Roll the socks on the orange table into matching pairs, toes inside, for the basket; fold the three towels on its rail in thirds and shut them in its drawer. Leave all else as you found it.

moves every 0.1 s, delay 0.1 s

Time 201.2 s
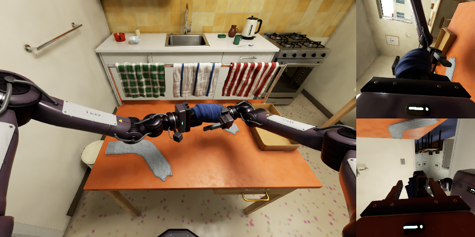C546 R527612354405506469531504405070e601570293 L531593350595500531502600494013e416541304 E500546

R528499505500500491500
R524497503503500488508
R523494502504500487500
R522491502505500486507
R521488502505500486500
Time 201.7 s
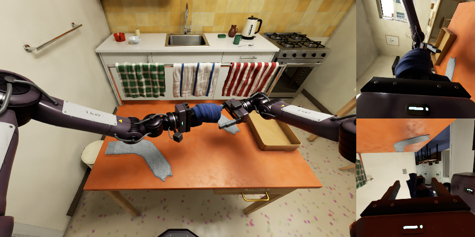C546 R542611357408525470531499405091e604561292 L531593350595500531502600494013e416541303 E500546

R518486502505500486508
R513486501504500486500
R508486500504500487500
R503487499504499488500
R499488499504500490500
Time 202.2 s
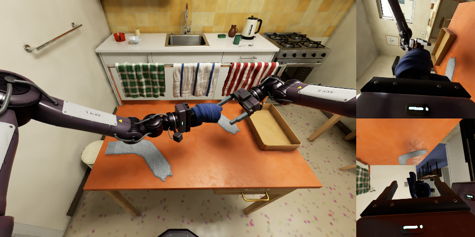C546 R550604359418550473531499405100e605541291 L531593350595500531502600494013e416541303 E500546

R498490499504500491505
R498487497504500489500
R495481494504500485500
R494479493505499483500
R493481493505499483505
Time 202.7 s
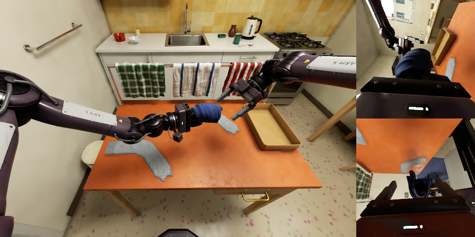C546 R549597358431569478531500405105e601524288 L531593350595500531502600494013e416541303 E500546

R493485494505500483500
R493490494505500483500
R493495494505500484500e483485501
R491498495504500486500e485491503
R489500495504500488500e485493505
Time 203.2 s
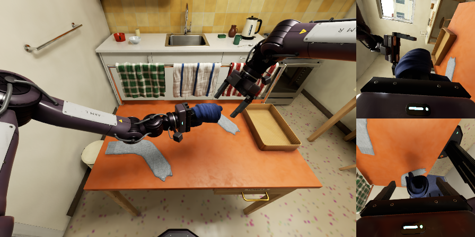C546 R545591356456589486531500405110e593510285 L531593350595500531502600494013e416541304 E500546

R487501495504500488500e485494505
R487501494504500487500e484496506
R487500494504500487500e482497507
R488500495504500488500e482497508
R491500497504500488500e482498508
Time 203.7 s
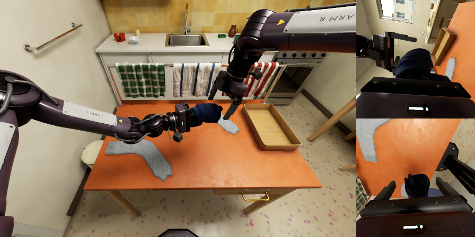C546 R539592353478597493531500405110e587507286 L531593350595500531502600494013e416541304 E500546

R493502497503500489500e483501509
R494504496502500492500e487503508
R495508497502500495500e492506508
R496513497502500496500e493508509
R497516497502500495500e492508510
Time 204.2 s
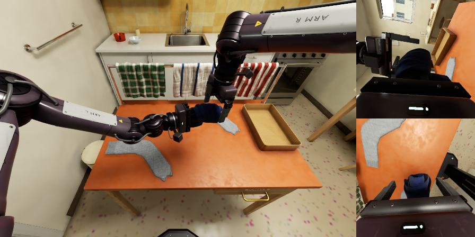C546 R536595353494600498531500405110e581507290 L531593350595500531502600494013e416541304 E500546

R498517498502500495500
R499513498501500496500
hold
R500500499
R500499499
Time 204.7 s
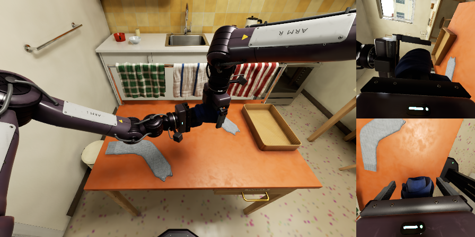C546 R535601352501600500531499405110e578509293 L531593350595500531502600494013e417542304 E500546

hold
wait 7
R500499498500500500496
hold
R500500498
hold
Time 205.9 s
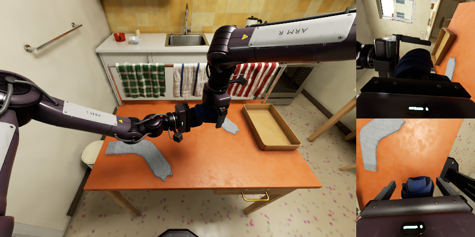C546 R535601352500600499531499405110e578509293 L531593350595500531502600494013e416542304 E500546

hold
R500499499500500500496
hold
R500499498500500500496
hold
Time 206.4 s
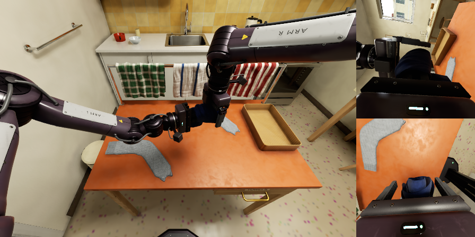C546 R535601352500600499531499405098e578509293 L531593350595500531502600494013e416542304 E500546

R500499499501500500496
R500500499
hold
hold
R500499499500500500496
R500499498
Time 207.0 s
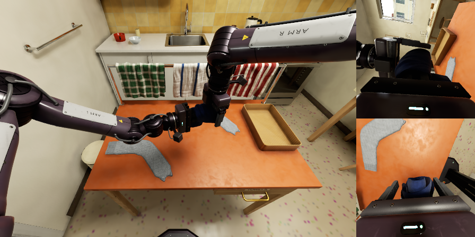C546 R535601352500600500531500405094e578509293 L531593350595500531502600494013e416542304 E500546

R500500498500500500496
hold
R500499498500500500496
hold
R499499499500500500496
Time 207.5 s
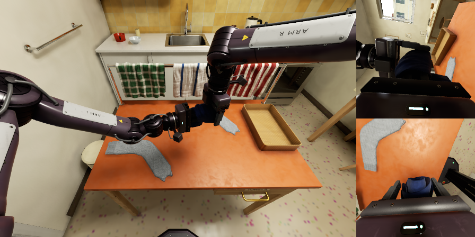C546 R535602352500600500531500405082e578509293 L531593350595500531502600494013e416542304 E500546

hold
R500500498500500500495
hold
hold
R500499499
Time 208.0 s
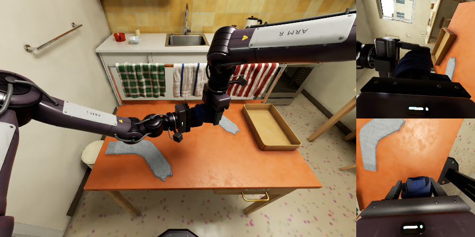C546 R535602352500600500531500405073e578509293 L531593350595500531502600494013e416542304 E500546

R500499499500500500496
hold
R500500498500500500496
hold
R500499498500500500496
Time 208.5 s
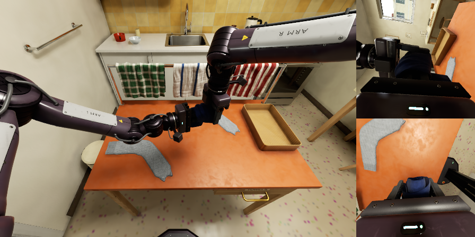C546 R535602352500600499531499405065e578510293 L531593350595500531502600494013e416542304 E500546

hold
R500499499500500500496
hold
R500500499500500500497
hold
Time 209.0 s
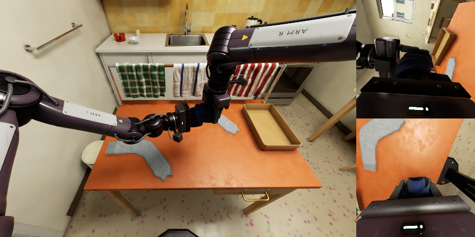C546 R535602352500600499531499405054e578509293 L531593350595500531502600494013e416542304 E500546

hold
R500499498
R500499498501500500496
hold
R499499498500500500496
hold
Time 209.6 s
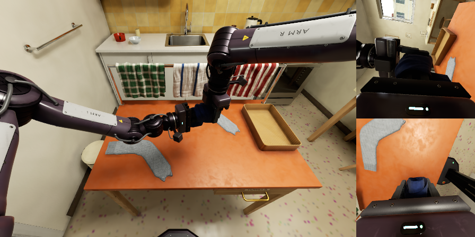C546 R535602352500600500531500405046e579509293 L531593350595500531502600494013e416542304 E500546

R500500499500500500496
R500500499
R500499499500500500496
hold
R500499499500500500497
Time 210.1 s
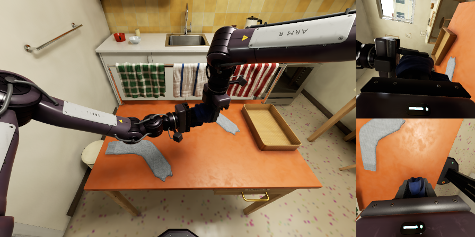C546 R535602352500600499531499405039e578510293 L531593350595500531502600494013e416542304 E500546

hold
R500499499500500500496
hold
R499500498501500500496
hold
